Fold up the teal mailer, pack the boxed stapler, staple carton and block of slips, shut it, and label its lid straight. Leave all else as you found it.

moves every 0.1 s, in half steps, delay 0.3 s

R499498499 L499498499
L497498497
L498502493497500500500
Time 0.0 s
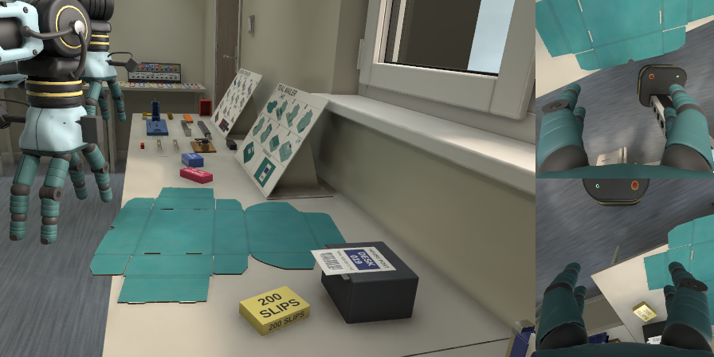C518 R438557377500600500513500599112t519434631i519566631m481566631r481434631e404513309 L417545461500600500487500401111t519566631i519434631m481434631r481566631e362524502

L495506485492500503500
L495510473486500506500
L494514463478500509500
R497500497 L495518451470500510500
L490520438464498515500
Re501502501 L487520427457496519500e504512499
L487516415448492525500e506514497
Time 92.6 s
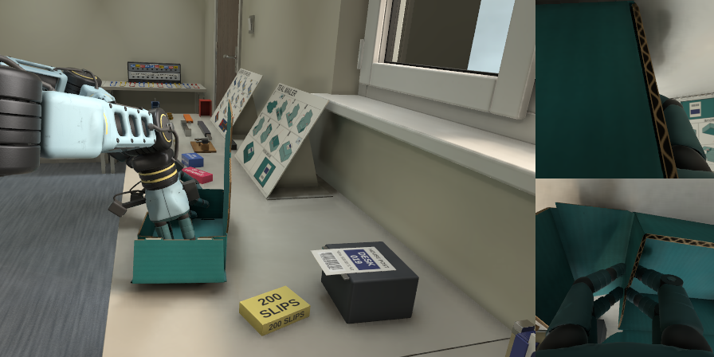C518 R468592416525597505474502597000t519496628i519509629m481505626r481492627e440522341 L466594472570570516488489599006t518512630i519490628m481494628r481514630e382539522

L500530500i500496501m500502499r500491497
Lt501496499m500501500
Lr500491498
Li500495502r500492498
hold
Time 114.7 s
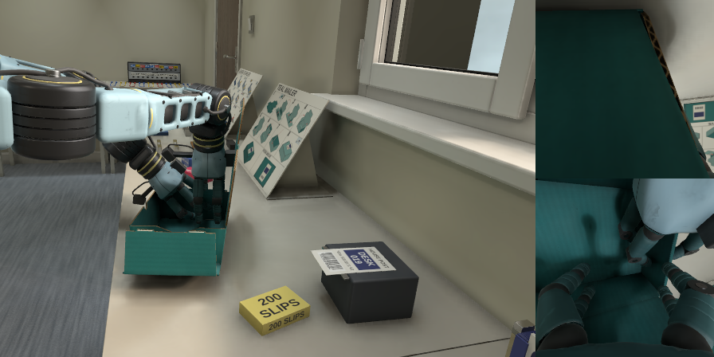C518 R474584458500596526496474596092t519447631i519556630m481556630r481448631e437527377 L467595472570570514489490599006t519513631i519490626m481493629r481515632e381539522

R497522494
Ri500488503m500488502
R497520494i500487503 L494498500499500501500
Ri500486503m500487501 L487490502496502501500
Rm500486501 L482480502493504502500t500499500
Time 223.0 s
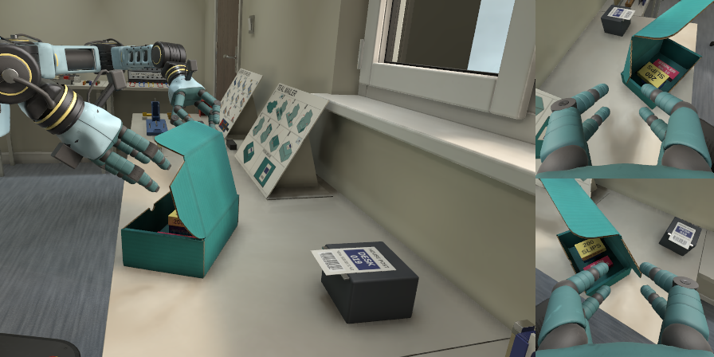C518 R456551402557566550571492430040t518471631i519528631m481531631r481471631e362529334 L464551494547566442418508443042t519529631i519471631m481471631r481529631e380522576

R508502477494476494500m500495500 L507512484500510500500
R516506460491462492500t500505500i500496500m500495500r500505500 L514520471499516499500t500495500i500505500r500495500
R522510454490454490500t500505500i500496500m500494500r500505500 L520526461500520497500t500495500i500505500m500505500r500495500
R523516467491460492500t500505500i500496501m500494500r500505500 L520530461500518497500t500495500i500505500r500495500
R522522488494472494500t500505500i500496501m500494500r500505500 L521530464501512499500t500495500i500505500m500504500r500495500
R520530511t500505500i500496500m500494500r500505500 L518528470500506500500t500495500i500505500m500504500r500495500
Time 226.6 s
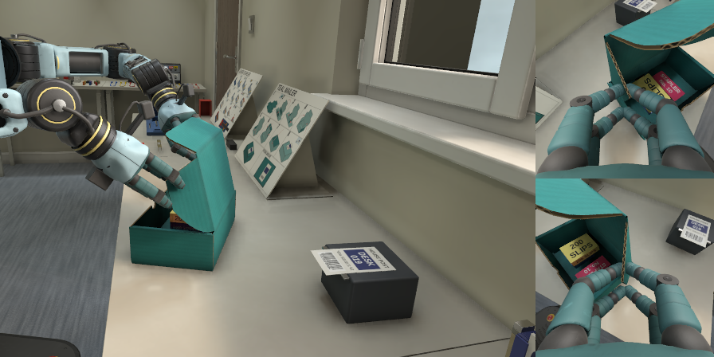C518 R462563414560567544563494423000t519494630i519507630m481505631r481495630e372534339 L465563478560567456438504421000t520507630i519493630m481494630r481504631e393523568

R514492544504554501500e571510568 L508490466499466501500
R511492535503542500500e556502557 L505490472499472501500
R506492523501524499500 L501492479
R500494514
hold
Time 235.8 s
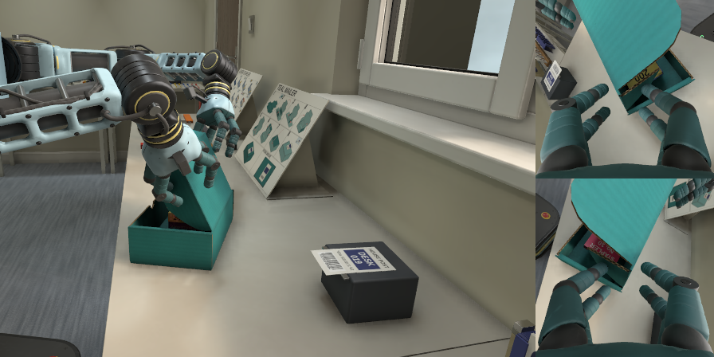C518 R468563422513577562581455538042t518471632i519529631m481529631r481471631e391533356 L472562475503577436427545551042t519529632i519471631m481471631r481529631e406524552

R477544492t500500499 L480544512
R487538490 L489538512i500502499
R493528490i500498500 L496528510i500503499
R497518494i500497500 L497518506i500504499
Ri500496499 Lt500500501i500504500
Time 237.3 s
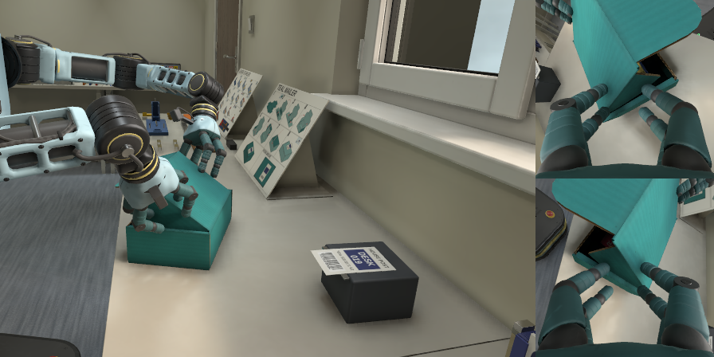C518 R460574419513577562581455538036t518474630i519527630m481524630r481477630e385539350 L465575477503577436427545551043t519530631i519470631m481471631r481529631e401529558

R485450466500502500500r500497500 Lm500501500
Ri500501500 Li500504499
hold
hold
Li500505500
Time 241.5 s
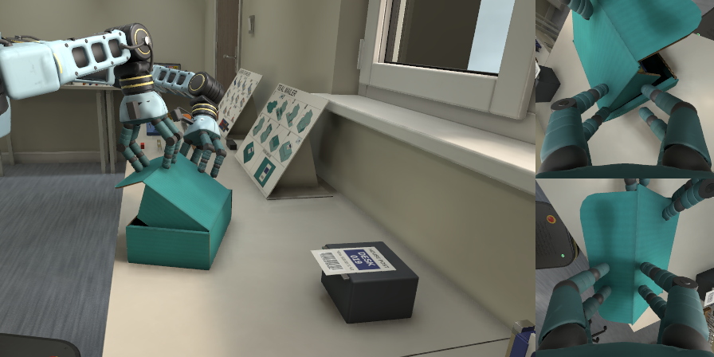C518 R447562451520598498598480492040t518472631i519528631m481527631r481472631e405519383 L465575478503577436426545551041t518529631i519471631m481471631r481529631e401529558

L574456510499492501500i500497500
L572464489497472509500
L560480472495448517500i500498500
L542494460492424526500e511486486
R496500499r500499500 L529504453491406530500e500484500
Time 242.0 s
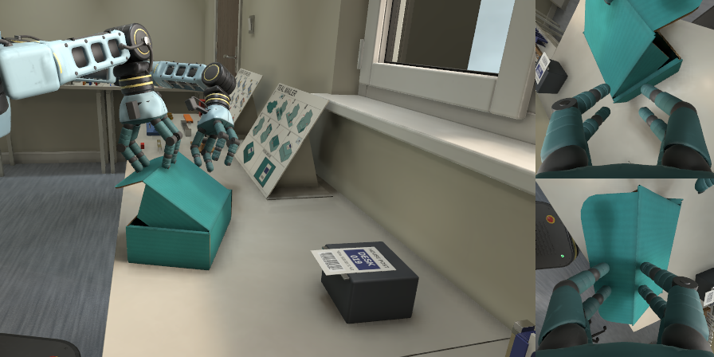C518 R447562451521598498597479492040t518472631i519528631m481527631r481472631e405519383 L474568484503577436426545550039t518529631i519473631m481471631r481529631e404528555

L522510449489398534500e500478500
L519512446488394536500e505474491
L517514445488392536500e515470476
R499500499r500501500 L517512445488392536500e520462459
Re499500499 L517512445488392536500e526462444
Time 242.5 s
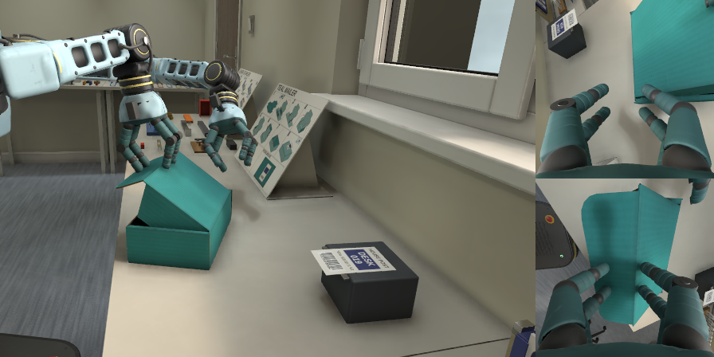C518 R447562451521598498597479492040t518472631i519528631m481527631r481472631e405519382 L484567477522576439405531504041t518529631i519471631m481471631r481529631e407525551

L519512443487392534500e531462424
R499498499500500497500 L520510444488392533500e534466407
L520514444489394534500e530474393
L519516449491400533500
L515522453491410530500
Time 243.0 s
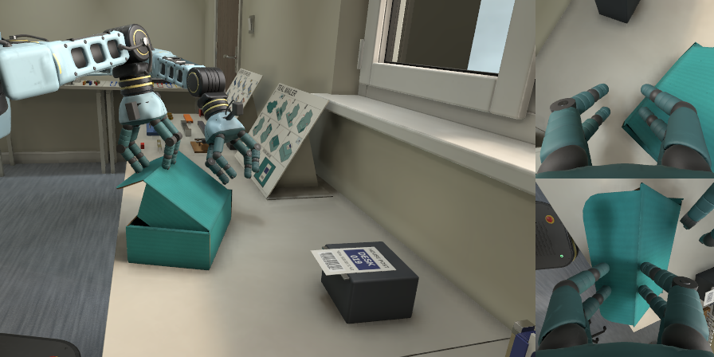C518 R447562451521598498597479492040t518472631i519528631m481528631r481472631e405519382 L489570466542580457425504434041t518529631i519471631m481471631r481529631e411518543

R499502499 L506536465493434521500
L498552479496460513500
Rr500499500 L490556490499482504500
R497500500500500497500 L484552499
R496504501498500490500 L480536500
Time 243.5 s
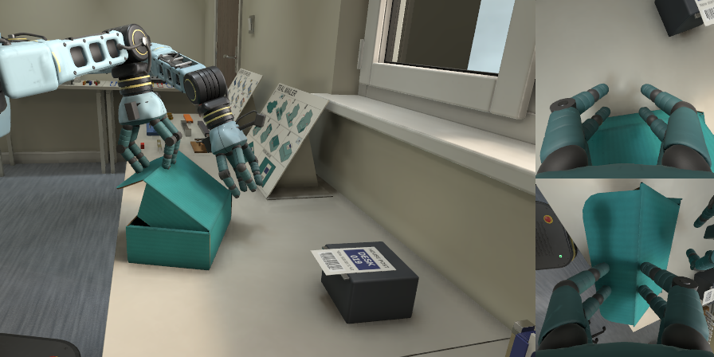C518 R447562451522598498597478492040t518472631i519528631m481528631r481472631e405519382 L493575457543588481484487402041t518529631i519471631m481471631r481529631e416515522

R494508500498500482500 L482520502
R494512500498500468500m500501499r500501500
R497516500496500458500 L492502500
R500520500496500452500 L494500500
R503524500496500452500
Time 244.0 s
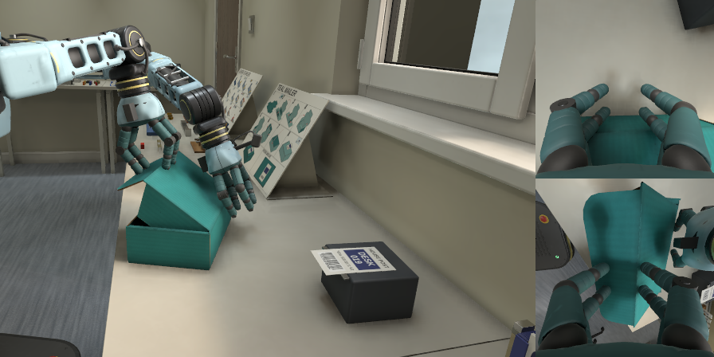C518 R447562451526596498596473492040t518472631i519528631m481528631r481471631e405519381 L491584456543589484492486401041t518529631i519471631m481471631r481529631e416519521

R511526500498500462500
R518528498498500476500
R524530498500500492500 Lm500499500
R523532497500500500500m500499501r500500501
R511534500499500496500
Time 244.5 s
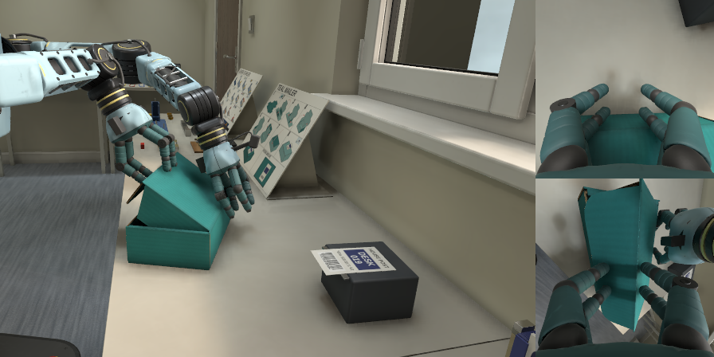C518 R448566451554584495583445493040t518472631i519528631m481529630r481472631e404520378 L490584456543589484491486401041t518529631i519471631m481471631r481529631e416519521

R500534500500500489500t501500500
R492528500498500490500
R492520500500500497500
R494512500500500503500r500501500 Lm500500501
Rr500501499
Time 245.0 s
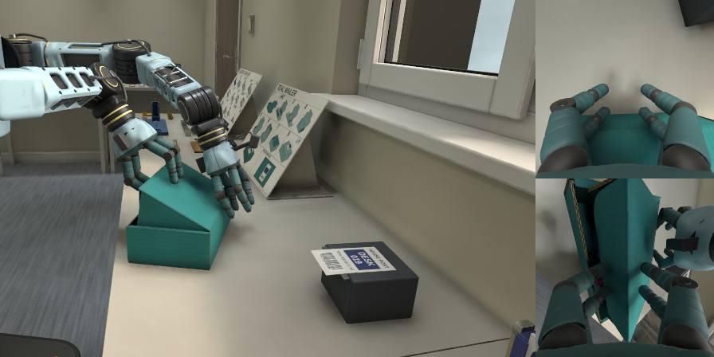C518 R451573450559581495580441493040t519472631i519528631m481528631r481471632e404524379 L490584456543589483491486401041t518529631i519471631m481471631r481529631e416519521

R497502500
Rm500499499r500502499
Rt499502500
Ri500498499m500498499r500503499
R500500500500500503500 Lm500500499
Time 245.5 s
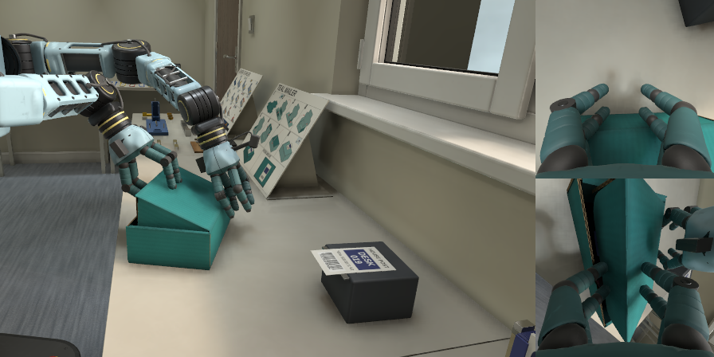C518 R450575451560580495580440493042t519471631i519529631m481529632r481470631e404525378 L490584456543589484491486401041t518529631i519471631m481470632r481529631e416519521

R497500500500500506500m500497500
R496500501500498508500t500503501i500497500r500503500e500494497
R494502500500498511500i500496500m500496500 Le501494493
R494502500502500518500t500503500
R494504500503500531500r500503500 L497498500
R492506500504500542500i500494500m500494500 L499492499
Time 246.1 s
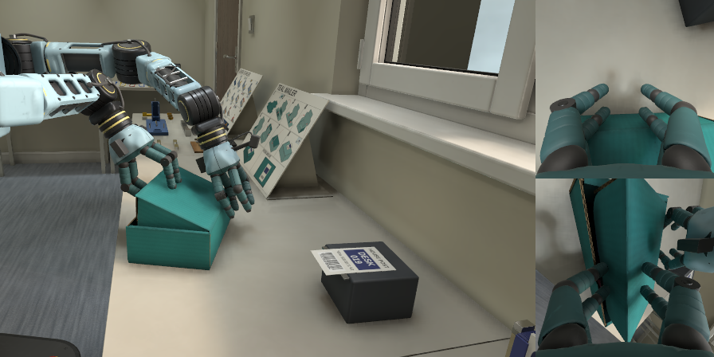C518 R450575451558582495581442493043t518471631i519530631m481530631r481471631e404525378 L490584456543589484491486401041t518529631i519471631m481471631r481529631e416519521

R493508502504500548500t500503499i500494499m500494499r500503500 L501480499m500501500
R494510500504500551500m500494499 L504464501500500500500
R494512500505500552500i500495499r500501500 L507446504500504500500
R494512500505500549500r500499500 L505438518504516501500m500500501
R496514501505500547500 L498440537510532504500
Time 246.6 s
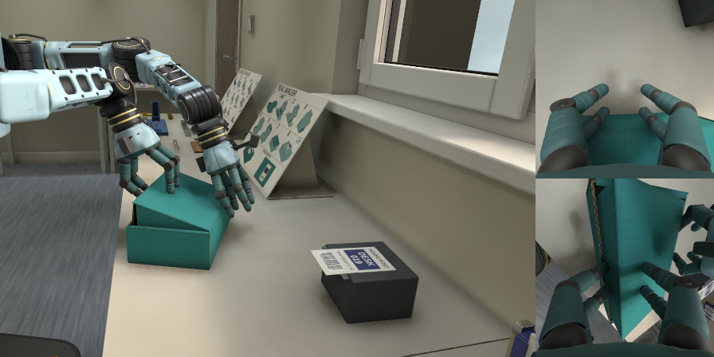C518 R449576451539592497592461493040t518473632i519529631m481529631r481473631e404525379 L490584456543589484492486401041t518529631i519471631m481471631r481529631e416518521

R496516501504500537500t500499500 L488448561517552508500
R497514500502500524500t500498500i500498500r500499500 L479456582521570509500
R497512500500500514500i500499500m500498500 L474464594526582511500m500500499
R497510500500500506500 L471468597526584511500
R499508499i500501500m500499500 L473474585523576511500e488490538
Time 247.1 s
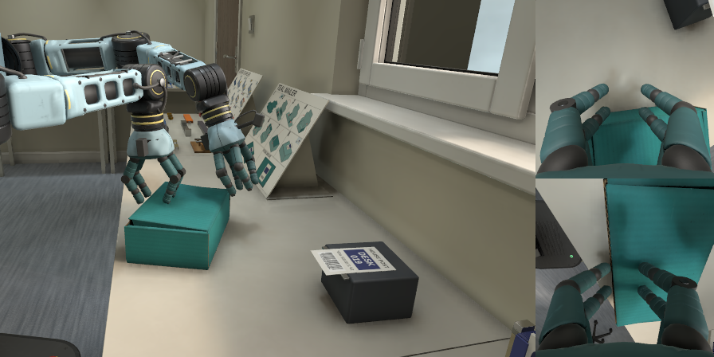C518 R447579451506600500600494492035t518474631i519525631m481526631r481473631e406528385 L490573461539590482477490403041t518529631i519471631m481471632r481529631e415514525

L477480567519560510500e491490524
Ri500502501m500500501 L484488543513540507500e495494511
Ri500503501m500501501
Ri500503501 L496496507
hold
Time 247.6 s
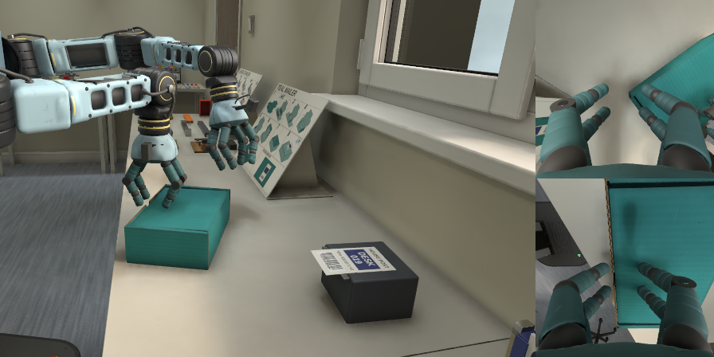C518 R447581451500600500600500492037t518472631i519525630m481526631r481472631e406529386 L485566479522596481431501428041t518529631i519471631m481471631r481529631e413512536

Ri500503500m500502500
Ri500504500
R499500499t500501500i500500501m500499500r500501500 L497500500500502500500t500494500i500505500m500505500r500494500
R499494499t500504499i500493499m500494499r500507499 L494500500503506500500t500488500i500511500m500511500r500488500
R500484497t500509498i500486497m500487497r500514497 L490500502504512501500t500488500i500511500m500511500r500488500
R504470493t500512497i500480494m500482495r500519495 L483500500509524503500t500495500i500510500m500510500r500495500
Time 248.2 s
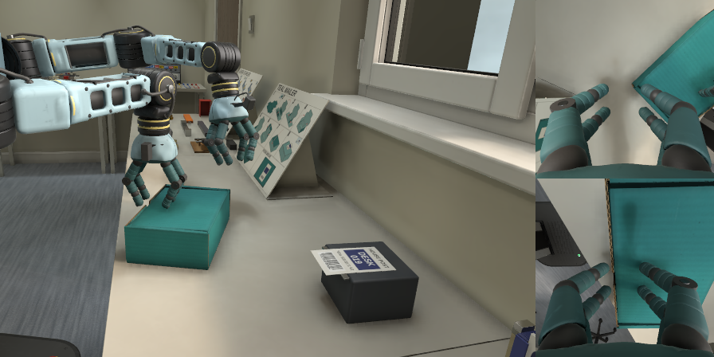C518 R447581451500600500600500492039t518472631i519527631m481526631r481472631e406529386 L484566482518597482425502434041t518528631i519471631m481471631r481529631e412512537

R512458487500500497500t500498501i500504501m500505501r500496501 L476502502510534504500t500496500i500504500m500504500r500495500
R532458470500498492500e498476487 L470502502513542507500t500499500i500501500m500500501r500499500
R556462451501496484500e497476477 L469504503514546505500t500494498i500506498m500506498r500492498
R582470429501494479500i500506501r500495501e494480469 L469504503516548507500t500499500i500502500m500502500r500498500
R600476416502494474500e494486469 L469504503516550507500t500496499i500506498m500507498r500494498
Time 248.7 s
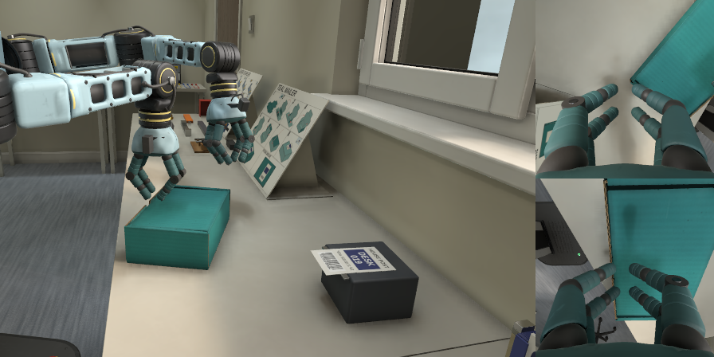C518 R449576450501600500600499492021t518479630i519516629m481517629r481483629e406527386 L482566482515598484416504446016t518516631i519483631m481483631r481517631e412512537

R610480406501494473500e492488470 L468502502516550507500t500501501i500499501m500499501r500501501
R611482405501494470500e492492473 L468502502516548507500m500499501
R611488405502492463500e491496466 L468502502516546507500
R611496405503490456500 L472504503513544507500t500501500
R611510405505488443500 L476502502511536505500
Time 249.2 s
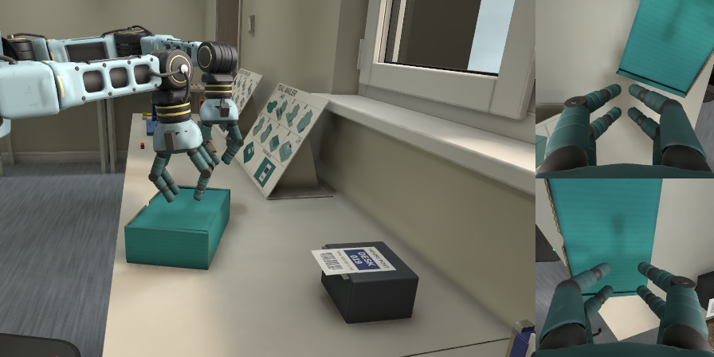C518 R467571435515599502599485496034t518475631i519525631m481525631r481475631e405523380 L475567483506599491402504479009t518513631i519487630m481487630r481513630e412512536

R608522405504484432500 L482502502509526505500
R607532406504482424500 L489500500506516503500
R604538406504480418500
R603540410505482416500
R595538416506482422500
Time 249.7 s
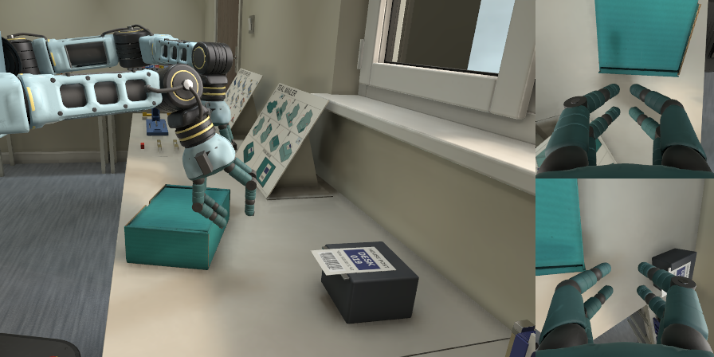C518 R492572416548587507587452503034t518474631i519525631m481526631r481475631e402525371 L471568484500600499400501505012t518514631i519486631m481486631r481514631e413511536

R575532433504484435500
R553524451502488452500
R529514473501492470500
hold
hold
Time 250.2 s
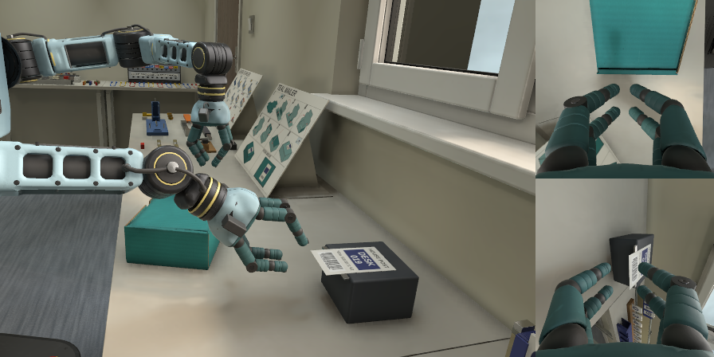C518 R513579399584552518551415509035t518474631i519525631m481526631r481475631e395537362 L470568484500600500400500507012t518514631i519486631m481486631r481514631e413511535

hold
hold
hold
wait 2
R494498503
hold
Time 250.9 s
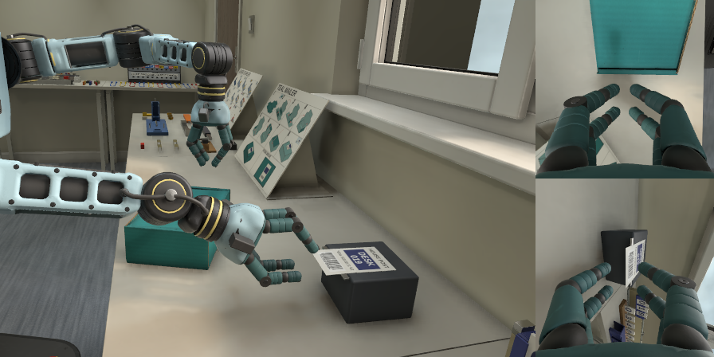C518 R516580396588544520543410510035t518474631i519525631m481526631r481475631e395540363 L470568484500600500400500507012t518514631i519486631m481486631r481514631e413511535

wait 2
R504502504500500497500
R513506507503500494500
R524512509503500491500
R530518512503500489500
R531520514503500491500e534490563
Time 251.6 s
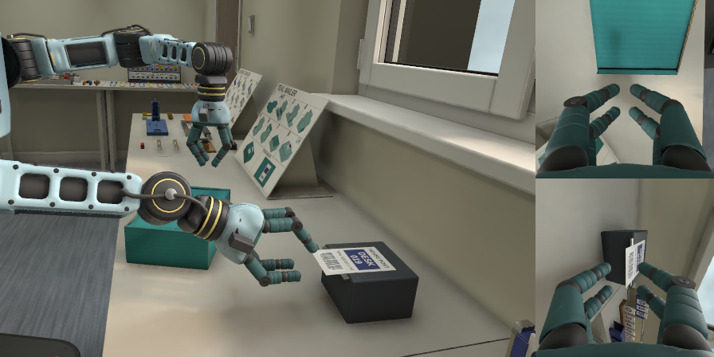C518 R515580396588544520543410510035t518474631i519525631m481526631r481475631e395541363 L470568484500600500400500507012t518514631i519486631m481486631r481514631e413511535

R531510511501500493500e534476566
R527496504e529476559
R518488501
hold
R501494501500502500500
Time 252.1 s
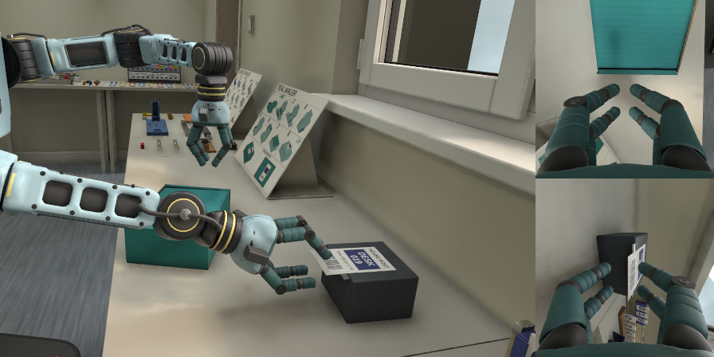C518 R522584399590539521538408508035t518474631i519525631m481526631r481475631e400540373 L470568484500600500400500507012t518514631i519486631m481486631r481514631e413511535

hold
R496498501
hold
hold
hold
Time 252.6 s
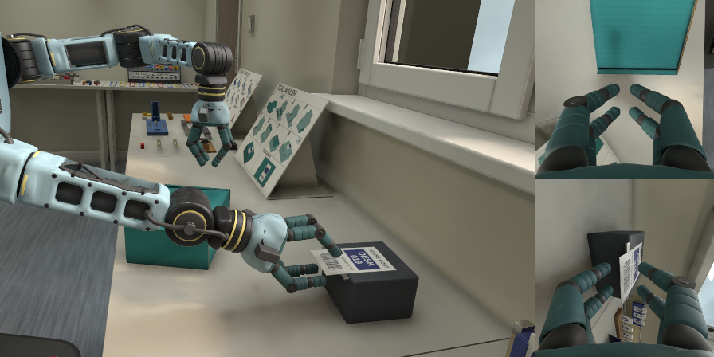C518 R525583399590538520537407508035t518474631i519525631m481526631r481475631e402539379 L470568484500600500400500507012t518514631i519486631m481486631r481514631e413511535

Rt500505500i500495500m500496500r500505500
hold
Rt500505500i500495500m500496500r500505500
Rt500505500i500495500m500496500r500505500
Rt500505500i500495500m500496500r500505500
Rt500505500i500495500m500496500r500505500
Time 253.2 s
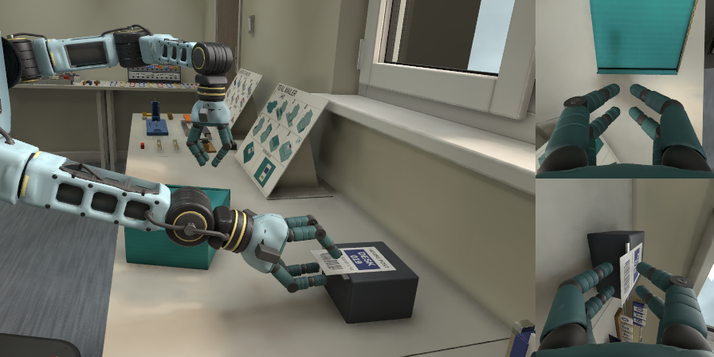C518 R525583399590538520537407508028t518478631i519522631m481523631r481478631e402539379 L470568484500600500400500507012t518514631i519486631m481486631r481514631e413511535

Rt500505500i500495500m500496500r500505500
Rt500505500i500495500m500496500r500505500
Rt500505500i500495500m500496500r500505500
Rt500505500i500495500m500496500r500505500
Rt500505500i500495500m500496500r500505500
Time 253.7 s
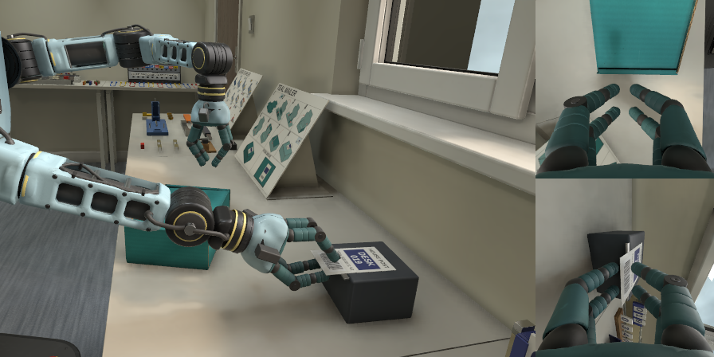C518 R525583399590538520537407508014t518485631i519515631m481518631r481485631e402539379 L470568484500600500400500507012t518514631i519486631m481486631r481514631e413511535

Rt500505500i500495500m500496500r500505500
Rt500504500i500495500m500496500r500505500
Ri500500499m500496500r500504500
Rt500501499i500500499m500496500
Rt500502499i500496499m500499500r500502499 L497500500
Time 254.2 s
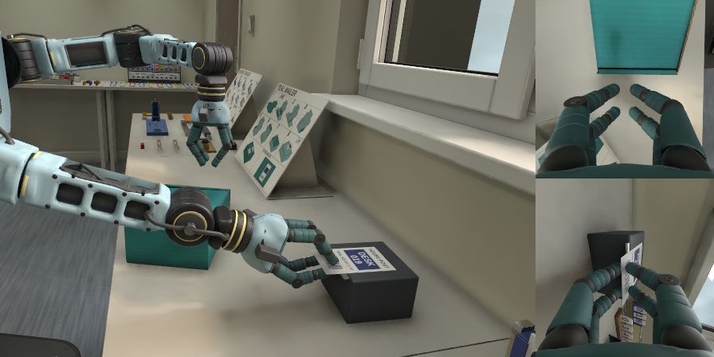C518 R525583399590538520537407508000t518493631i519509631m481512631r481492631e402539379 L470568484500600500400500507012t518514631i519486631m481486631r481514631e413511535

Rt500505498i500490497m500495498r500507497
Rt500508496i500486494m500490495r500512494
Rt500510496i500484493m500488494r500514493
R493498502t500509496
Ri500485493
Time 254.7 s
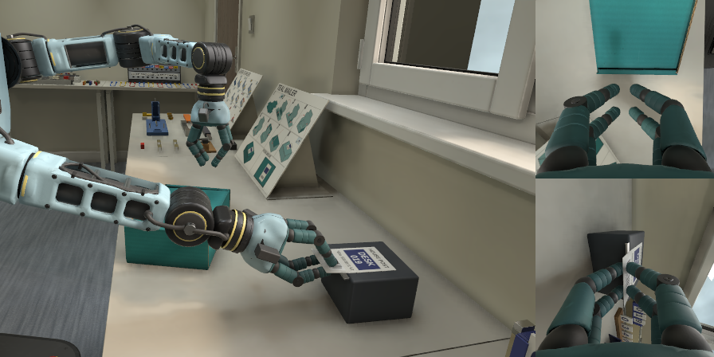C518 R525583399590538520537407508000t518494631i519509632m481509631r481494631e402539379 L470568484500600500400500507012t518514631i519486631m481486631r481514631e413511535

hold
hold
R489498500r500512494
R482498502e495498479
R472502503500498503500e487510465
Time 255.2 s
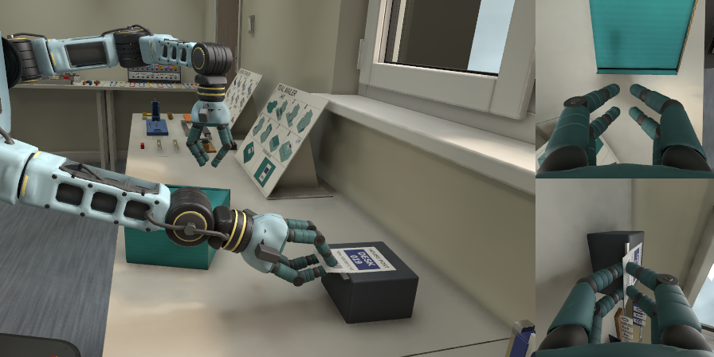C518 R525583399590538520537407508000t518496631i519508631m481508630r481496631e402539379 L470568484500600500400500507012t518514631i519486631m481486631r481514631e413511535

R463492498499500501500e474522450
R457476492499500501500
R457458490497500506500
R466440489497500511500
R474424495496500518500
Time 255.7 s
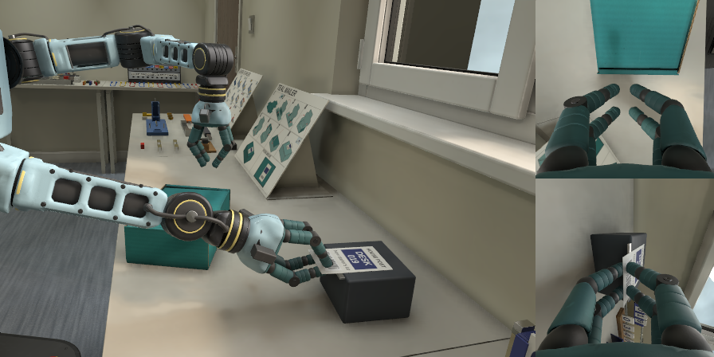C518 R523583399590539521538408508000t518496631i519509632m481509631r481496631e401540374 L471568484500600500400500507012t518514631i519486631m481486631r481514631e413511535

R482416505496500521500
R478412515495502523500
R458422532496506518500
R433436549497510514500
R409458568497514509500
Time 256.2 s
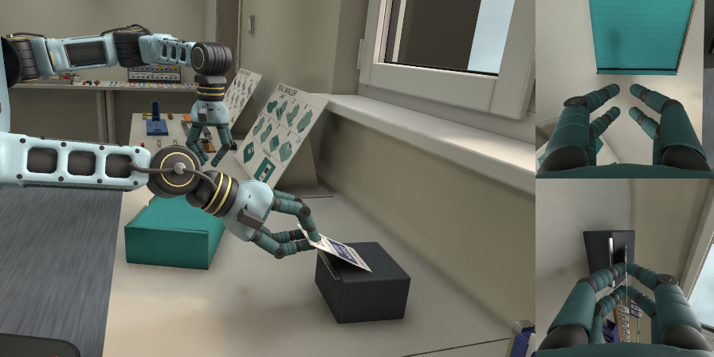C518 R517570397586548519547412510000t518496631i519508631m481509630r481497631e397534365 L470568484500600500400500507012t518514631i519486631m481486631r481514631e413511535

R391474581499516504500
R383484590500518503500e490498485
R379488594500520503500e496494493
R379488594501520501500
R377490596501520501500
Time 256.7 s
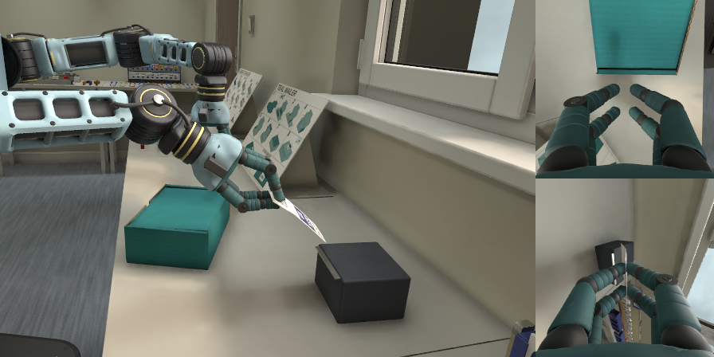C518 R502560409582555511555417508000t518496631i519508631m481509630r481497631e394528359 L470568484500600500400500507012t518514631i519486631m481486631r481514631e413511535

R380490596501520501500
R383490596500520503500
R392496595500516503500e537498563
R403502592500512503500
R420510586
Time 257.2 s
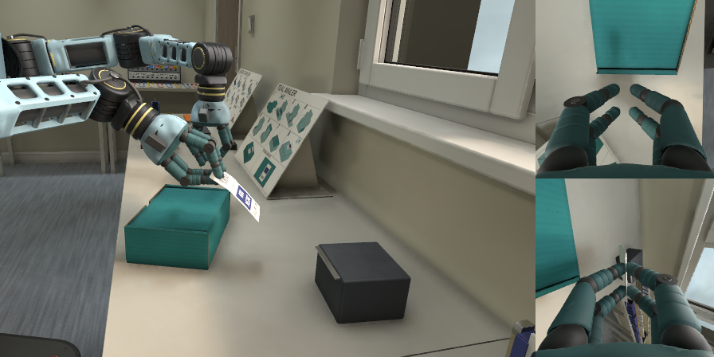C518 R477558428582557500557418500000t518496631i519508631m481509630r481497631e395527359 L470568484500600500400500507012t518514631i519486631m481486631r481514631e413511535

R434514580500504500500
R452514565
R466512547
R479506527
hold
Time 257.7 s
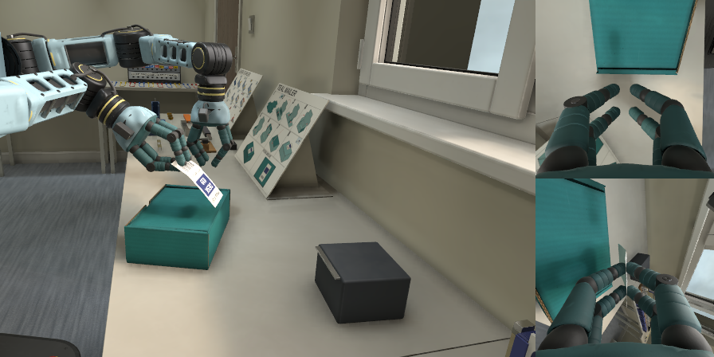C518 R460560446582557494557418496000t518496631i519508631m481509630r481497631e402528372 L470568484500600500400500507012t518514631i519486631m481486631r481514631e413511535

hold
hold
hold
hold
R500500497
